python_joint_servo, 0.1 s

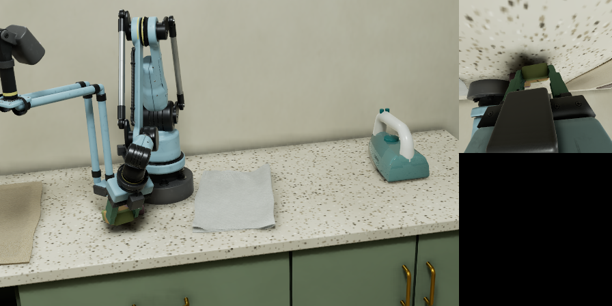R joints 58 19 152 -20 115 -40, 54 -215 44, -49 19 -85, -39 -92 1, 51. Camera 1200 -1375 844, -54 75 -38, 82 57 -4
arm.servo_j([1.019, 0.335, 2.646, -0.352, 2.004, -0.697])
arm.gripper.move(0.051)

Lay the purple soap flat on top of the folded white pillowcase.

arm.servo_j([1.002, 0.352, 2.601, -0.348, 2.001, -0.686])
arm.gripper.move(0.042)
